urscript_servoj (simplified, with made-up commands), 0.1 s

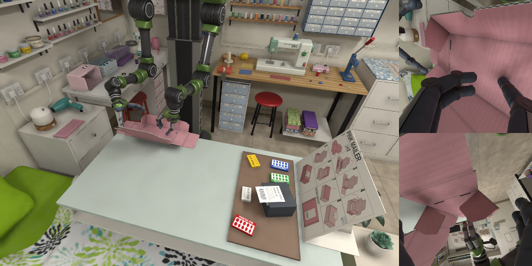R joints 13 -3 105 39 -66 -163, 513 -148 369, 6 75 -66, -96 22 16, 126, tips 0 -104 126, 12 84 141, -12 83 141. L joints -12 18 89 2 -106 -79, 557 19 373, -2 -67 -74, 2 74 -67, 39, tips 0 64 148, 12 8 133, -12 9 133. Torso joints 617. Base. Camera 1514 446 1156, -76 -15 -63, -21 98 2
right: servoj([0.2217, -0.0499, 1.8325, 0.6756, -1.1502, -2.8380])
right: rq_move(0)
right: set_thumb([0.000, -0.104, 0.126])
right: set_index([0.012, 0.084, 0.141])
right: set_middle([-0.012, 0.083, 0.141])
left: servoj([-0.2115, 0.3123, 1.5470, 0.0430, -1.8493, -1.3721])
left: rq_move(177)
left: set_thumb([0.000, 0.064, 0.148])
left: set_index([0.012, 0.008, 0.133])
left: set_middle([-0.012, 0.009, 0.133])
set_torso([0.617])
set_base([0.000, 0.000, 0.0000])

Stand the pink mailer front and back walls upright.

right: servoj([0.1439, -0.0615, 1.7925, 0.6461, -1.0620, -2.8051])
right: set_index([0.012, 0.091, 0.138])
right: set_middle([-0.012, 0.089, 0.138])
left: servoj([-0.2024, 0.3055, 1.5246, 0.0721, -1.8146, -1.3808])
left: rq_move(139)
left: set_thumb([0.000, 0.084, 0.140])
left: set_index([0.012, 0.007, 0.133])
left: set_middle([-0.012, 0.009, 0.132])
set_base([0.000, 0.000, -0.0006])
